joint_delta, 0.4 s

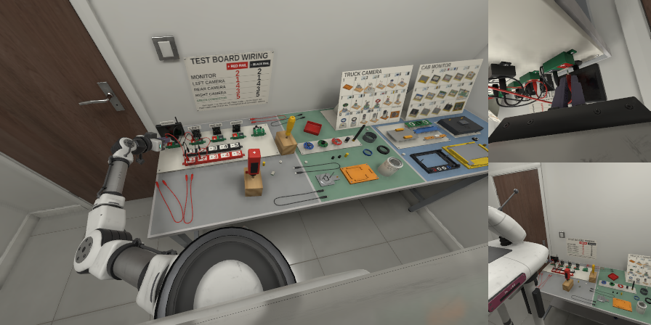R joints -70 65 80 71 -100 -46 47, 905 248 68, 71 -41 -57, 50 86 1, 8. Torso joints 671. Base. Head -11 52. Camera 243 -15 655, 60 -12 -79, -20 -98 0

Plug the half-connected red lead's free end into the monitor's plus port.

R501490499494502502510492 E500500
